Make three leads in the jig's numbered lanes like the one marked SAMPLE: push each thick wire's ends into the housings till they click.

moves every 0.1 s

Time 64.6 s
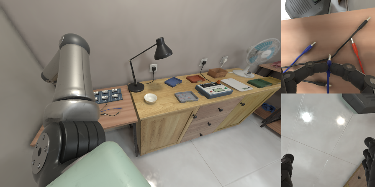C538 R620639205500600500429500571126t500425645i523574647m500574647r477574647e611533140 L387630352516591461401512490002t500512629i523412640m500493631r477409638e435521350 E545538

Li500505503r500507504
Li500503502r500507504
Li500499499r500507503
L500498499501501500500i500500499r500506503
L502489502503509498500
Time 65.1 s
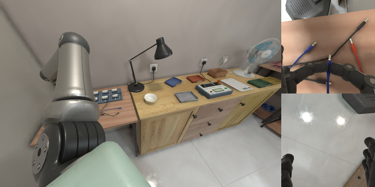C538 R620639205500600500429500571126t500425645i523574647m500574647r477574647e611533140 L387628352516591461401513490002t500512629i523415642m500493631r477420644e436521350 E545538

L504480505505519496500i500503502
L506470508508528494500i500505503
L506464510509536492500
L507464512509542492500t500492495i500501500m500514491
L509468512509545492500t500490494i500500499m500516489
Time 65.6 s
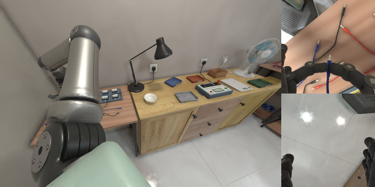C538 R620639205500600500429500571126t500425645i523574647m500574647r477574647e611533140 L390613358506595468414521547002t500512629i523420645m500493631r477422645e450516351 E545538

L509472514508548493500t500488492i500501500m500518487
L509476515506549494500t500487491i500503501m500520485e530492497
L509480515504549495500t500486490m500522483e528492496
L509481514504549496500t500485490m500523482e528494495
L509483515502550497500m500524482e529498496
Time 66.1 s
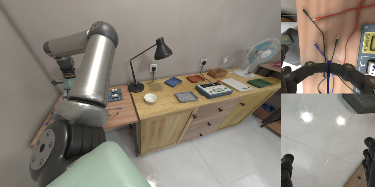C538 R620639205501600500429500571126t500425645i523574647m500574647r477574647e611533140 L395600366492598479488520597002t500512629i523422645m500492630r477422645e467513350 E545538

L510484515501550498500e529503498
L510485515499550499500e528503497
L510486516498550501500e527502495
L509487516497550502500e527507497
L510488516496550503500e527513499
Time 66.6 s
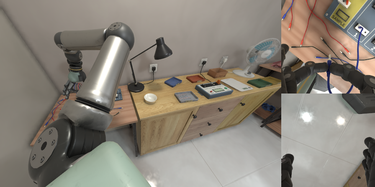C538 R620639205500600500429500571126t500425645i523574647m500574647r477574647e611533140 L400592375478597491572522566001t500512629i523422645m500493631r477422645e482515348 E545538

L511489518494549504500e526509496
L510490519493549506500e524505494
L510491519492548507500e524511496
L511493519490548508500e525518498
L511495521489548509500
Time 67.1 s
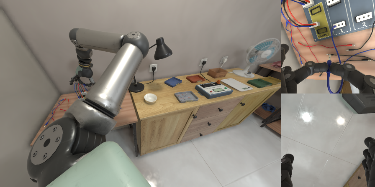C538 R620640205500600500429500571126t500425645i523574647m500574647r477574647e610533140 L406588386465593504591535479001t500512629i523422645m500493631r477422645e495521346 E545538

L510497523488547510500
L507501525486546512500
L504506528486545513500
L499514531485543513500
L494521534484541514500
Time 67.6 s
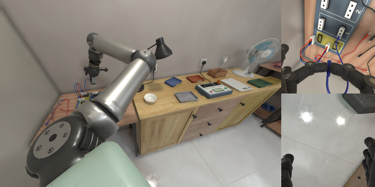C538 R620640205500600500429500571126t500425645i523574647m500574647r477574647e610533140 L409590402453587516532534411001t500512629i523422645m500493631r477422645e502537349 E545538

L488529536485537514500
L485536536486534514500
L486545531487530513500
L487549523489524511500
L483545512493516507500e487545503
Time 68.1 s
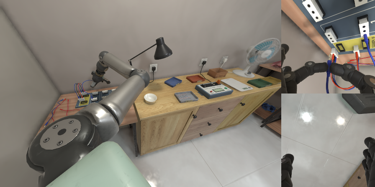C538 R620639205500600500429500571126t500425645i523574647m500574647r477574647e610533140 L403612419445580524469507405001t500512629i523422645m500493631r477422645e497561353 E545538

L479537504497509503500e482541503
L476523500e480531503
L479510499m500522483r500501501e482519503
L487502499t500489493i500502501m500517488r500503501e489509502
L496499499500500500500t500492495i500503501m500512492
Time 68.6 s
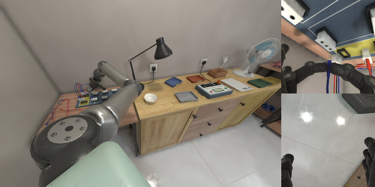C538 R620639205500600500429500571126t500425645i523574647m500574647r477574647e611533140 L393623421444579526462504408001t500512629i523422645m500493631r477423645e488575355 E545538

Li500502501
Li500500501r500499500
Li500499500
L499500499
L499503499501500500500
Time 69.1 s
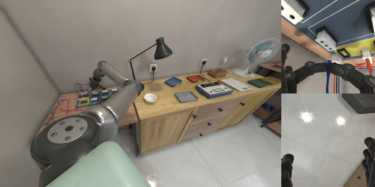C538 R620639205500600500429500571126t500425645i523574647m500574647r477574647e610533140 L393623421444579526462503408002t500512629i523423646m500493631r477423646e488575355 E545538

L499506500
L499508500
L499508499
L499508499
L499507499
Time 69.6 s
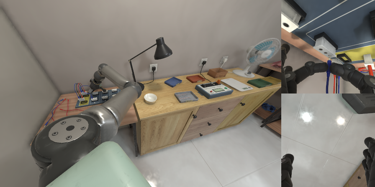C538 R620639205500600500429500571126t500425645i523574647m500574647r477574647e610533140 L392627421444578527462504408002t500512629i523423646m500493631r477423646e488577354 E545538

L500505499i500499499m500513491r500499499
L500505499500500500500t500490494m500516489
L500505500t500489493m500518487
Lt500487492m500520486
Lt500486491m500522484
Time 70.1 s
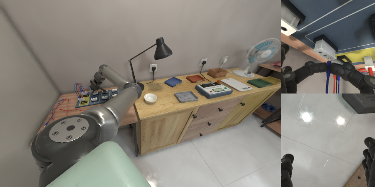C538 R620639205500600500429500571126t500425645i523574647m500574647r477574647e610533140 L392628421444578527462504408002t500512629i523423645m500492631r477422645e488578354 E545538

Lt500484489m500524481
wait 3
L500500499t500488492m500519486
L500499499t500496498m500507496
Lt500501500m500501500
Lm500499500
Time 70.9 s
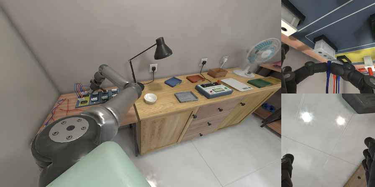C538 R620639205500600500429500571126t500425645i523574647m500574647r477574647e610533140 L392628421444578527462504408002t500512629i523422645m500492631r477422645e488578354 E545538

Lt500501500
Lt500501500m500499500
Lt500504500i500498499m500496500r500498499
Lt500505500m500495500
Li500497499r500497499
Lt500501500i500489494r500487493
Lt500499500i500486492r500483490
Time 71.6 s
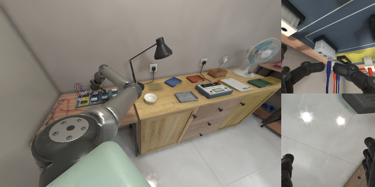C538 R620639205500600500429500571126t500425645i523574647m500574647r477574647e610533140 L392628421444578527462504408013t500517629i523418643m500486631r477417643e488578354 E545538

L499498500i500486492r500484490
L499495500499500501500i500489492r500489492
L498491499i500491493r500493494
L498489499498500501500i500493494
L498490500498500501500r500497497
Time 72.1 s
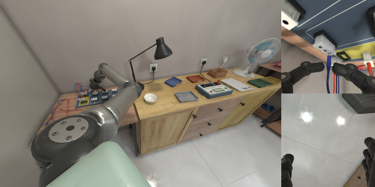C538 R620639205500600500429500571126t500425645i523574647m500574647r477574647e610533140 L392625421443578525462502408012t500516629i523400631m500486631r477399631e487577355 E545538

L498494500499500501500
hold
hold
Lt500498500m500502499
Lt500495500m500506499
hold
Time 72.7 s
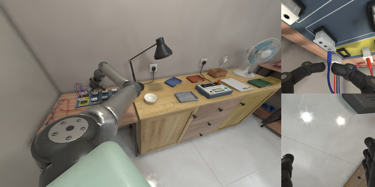C538 R620639205500600500429500571126t500425645i523574647m500574647r477574647e610533140 L391624421442578524462501408006t500513629i523398629m500489630r477398629e487576355 E545538

Lt500496500m500505500
Lt500496500m500505500
Lt500496500m500505500
Lt500500499m500501499
Lt500494495i500502502m500511493r500501502
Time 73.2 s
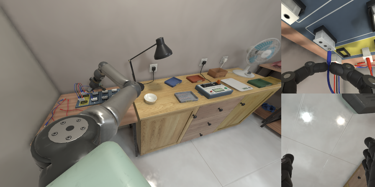C538 R620639205500600500429500571126t500425645i523574647m500574647r477574647e610533140 L391624421442578525462501408001t500511630i523398629m500492631r477398629e487576355 E545538

Lt500488491i500506505m500519486r500503503
Lt500484489m500525481r500506505
Lt500485490i500506505m500523483r500506505
L500501499t500489493i500506505m500518488r500506505
L501504499t500492495i500507505m500513492r500506505
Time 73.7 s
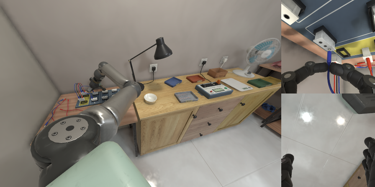C538 R620639205500600500429500571126t500425645i523574647m500574647r477574647e610533140 L392624421442578525462501408000t500511629i523406636m500493631r477405635e487576355 E545538

L501506499t500491494i500507505m500514491r500507505
L501508499t500489493i500506504m500516489r500507504
L500510500t500488492i500505503m500519487r500507504
L499512501t500486491m500521485r500507504
L499513501t500485490m500523484r500507504
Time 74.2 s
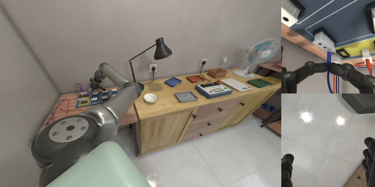C538 R620640205500600501429500571126t500425645i523574647m500574647r477574647e610533141 L391625421441577525462501408001t500511629i523414642m500493630r477415642e487578355 E545538

L498514501t500484489i500503501m500525482r500506503
Li500503501r500504502
Li500503502r500503501
Li500504502r500503501
hold
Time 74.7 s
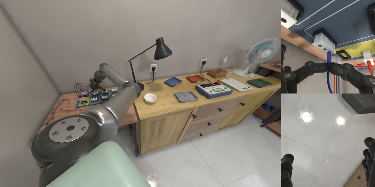C538 R620640205500600500429500571126t500425645i523574647m500574647r477574647e610533141 L391626421442577525462501408001t500511629i523419644m500493630r477422645e486578355 E545538

Li500501500
L500506499t500488492i500494497m500519488r500494497
L500503499t500494497i500486492m500508496r500486492
Lt500503499i500481488m500495500r500481489
L499502499t500507499i500484488m500491500r500485491
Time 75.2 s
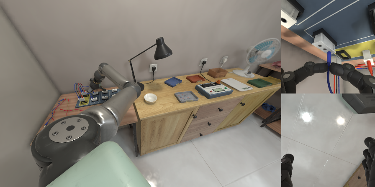C538 R620639205500600500429500571126t500425645i523574647m500574647r477574647e610533140 L391626421442578524462500408002t500512629i523405636m500492629r477406636e487578355 E545538

Lt500508500m500490501r500489492
Li500495495r500493494
Lt500502500m500498500
L502499499
L513495499m500501500
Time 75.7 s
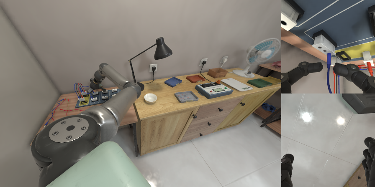C538 R620639205500600500429500571126t500425645i523574647m500574647r477574647e610533140 L392626421442578524462500408017t500518629i523398629m500484630r477399631e487578354 E545538

L524490496501498500500
L527485485507489498500e530491490
L522483473515477495500
L515485466522467493500
L508489465526461493500
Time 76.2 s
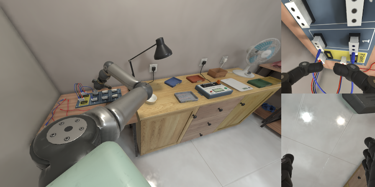C538 R620640205500600500429500571126t500425645i523574647m500574647r477574647e610533140 L403619411440577522492522403016t500518628i523398629m500484631r477399631e502574349 E545538

L504493467528459493500
L502494469529459493500
L501495469529459494500e519489489
L500494470530459495500e518488489
L499495470531460496500e516489490
